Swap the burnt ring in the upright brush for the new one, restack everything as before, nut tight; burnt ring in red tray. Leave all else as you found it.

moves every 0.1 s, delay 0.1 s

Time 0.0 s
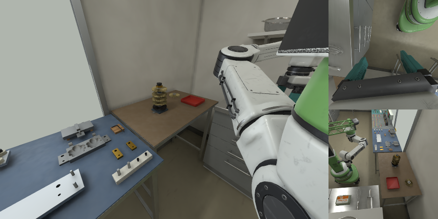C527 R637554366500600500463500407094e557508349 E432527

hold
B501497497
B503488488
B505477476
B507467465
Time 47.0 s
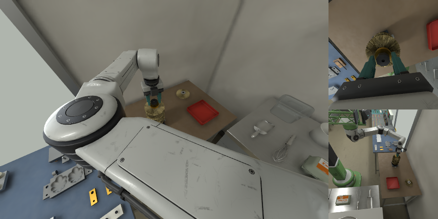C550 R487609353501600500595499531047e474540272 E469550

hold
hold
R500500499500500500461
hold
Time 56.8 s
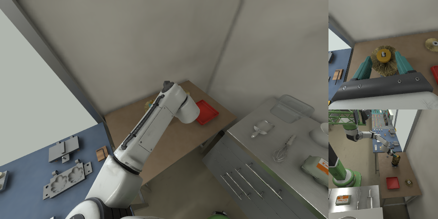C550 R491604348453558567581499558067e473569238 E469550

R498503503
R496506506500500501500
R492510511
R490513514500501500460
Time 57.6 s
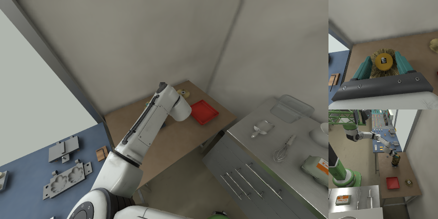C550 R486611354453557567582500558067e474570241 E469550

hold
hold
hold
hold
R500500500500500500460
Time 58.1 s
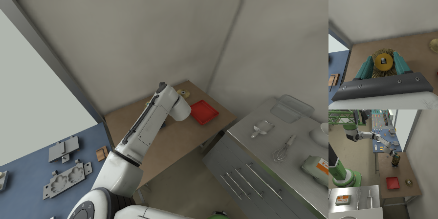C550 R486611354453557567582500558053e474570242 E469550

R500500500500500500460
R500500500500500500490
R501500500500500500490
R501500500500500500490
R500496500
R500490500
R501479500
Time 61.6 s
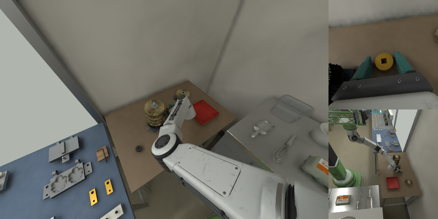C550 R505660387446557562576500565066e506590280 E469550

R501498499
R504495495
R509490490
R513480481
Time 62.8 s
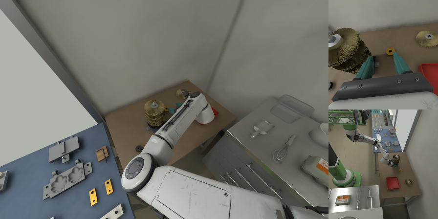C550 R515627360449557564578499562056e489585262 E469550

R492458470499502500500e480484477
R479464475500502501500
R468473482500502500500
R458482491500502500500
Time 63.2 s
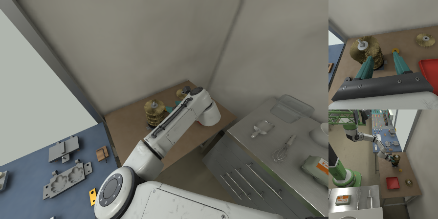C550 R509611349451557566580500559056e480578252 E469550

R455491497500502500500
R463497500
R475499501
R488500502
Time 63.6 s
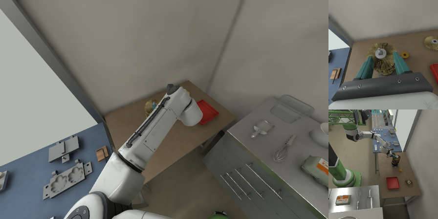C550 R493607347453557567582500558056e473569240 E469550

R496500501
hold
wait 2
R498502503
R496505506
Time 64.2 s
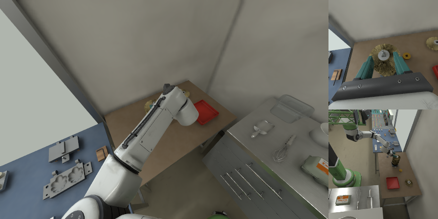C550 R491607348453557567582500558056e472568239 E469550

R492509511
R490511514500501500460
R491510513500501500460
R494507508500500500460
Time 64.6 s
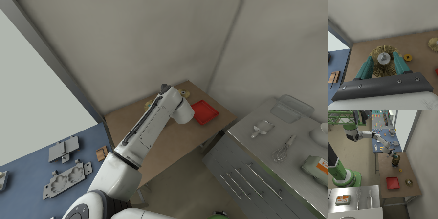C550 R488611352453557567582500558056e473568241 E469550

R497503504
R499500501500500500460
R500499500500500500460
R501499500500500500490
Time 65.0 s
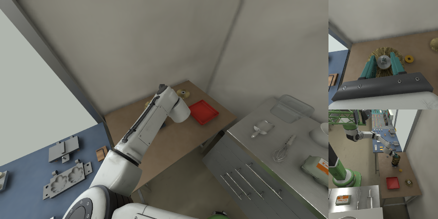C550 R486613354453557567582500557040e473568242 E469550

R500500500500500500490
R500500500500500500490
hold
hold
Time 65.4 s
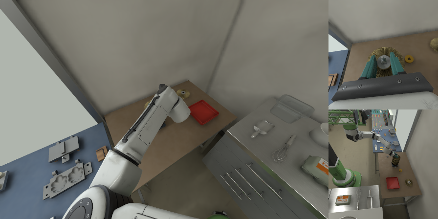C550 R486613354453557567582500558039e473568242 E469550

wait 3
R500493500e500500500
R500484500
R500471500
R500463499
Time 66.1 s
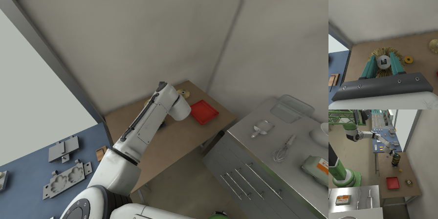C550 R486608354453558567582500558039e473568242 E469550

R498464498
R492472495
R483484489
R473496483
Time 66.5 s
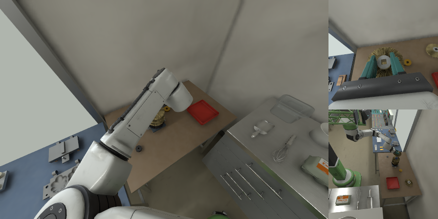C550 R484595353453558567582500557039e470559242 E469550

R465505477
R459509474e500498458
R458515473
R461522474
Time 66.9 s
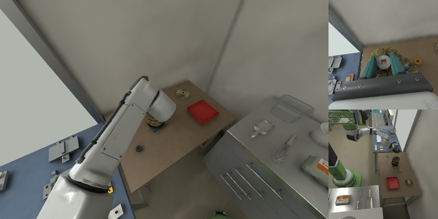C550 R468598343453558567582500558039e468557227 E469550

R467530478
R474539483
R484547490
R492550495
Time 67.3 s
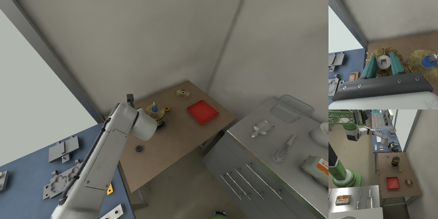C550 R455612335453557567582500558039e471560215 E469550

R498551498e514534502
R500552499e516535503
R501552499500499500500
R501551500
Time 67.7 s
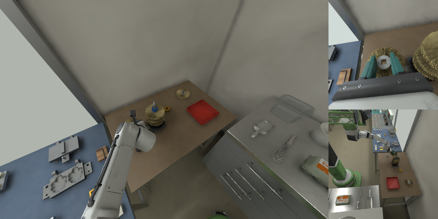C550 R454635334453557567582500558039e476573215 E469550

R501546500
R501539499
R500526499
R500516499
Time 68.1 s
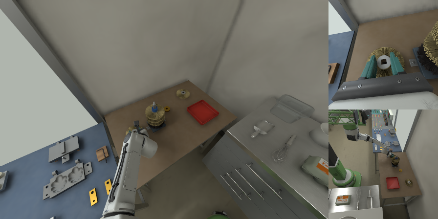C550 R454653334453557567581500558039e482583218 E469550

hold
R500502500
R500500500
hold
R500500500500500500517
hold
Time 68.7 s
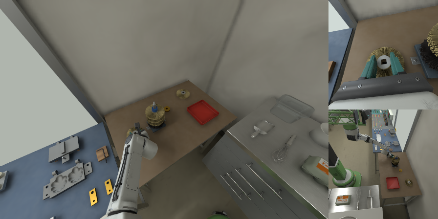C550 R454656334452557567581500558039e484585219 E469550

hold
R500500500
hold
hold
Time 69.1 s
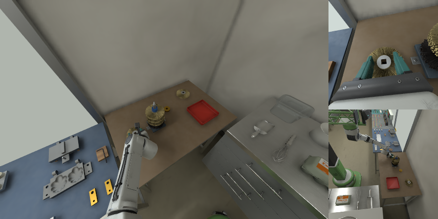C550 R454656334452557567581500558056e484585219 E469550

R501499499
R503495495
R507490491
R512481485e502497479
R517472483e502494474
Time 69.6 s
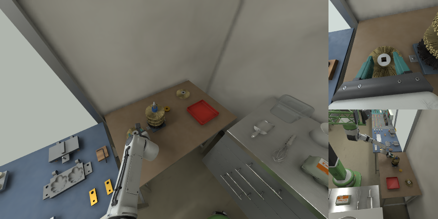C550 R456653331452557567581500558056e484585216 E469550

R520463486e498489477
R521457492e495485484
R521454496e494486490
R523455500e493488496
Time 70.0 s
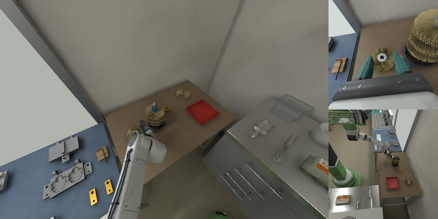C550 R465637326452557567581500558056e483581207 E469550

R526459508e493494507
R529464517e494499520
R532472527e496506532
R532479533e498510541
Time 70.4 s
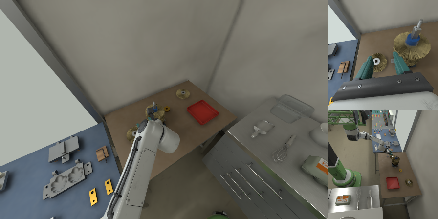C550 R476620330453557567581500558056e480578209 E469550

R531484535e500511545
R528487533e501509543
R521491526500501500500e502507533
R513494517
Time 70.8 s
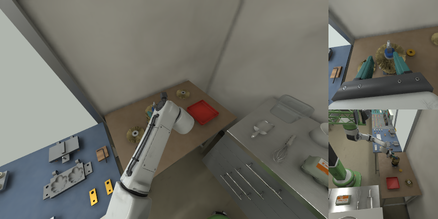C550 R489614344453558567582500558056e480582228 E469550

R506496508
hold
hold
R500500499
hold
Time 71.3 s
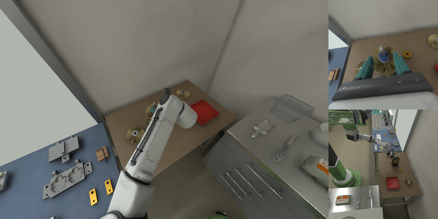C550 R491613348453558567582500557056e480582233 E469550

hold
hold
R498504503
R495510507
R492517511
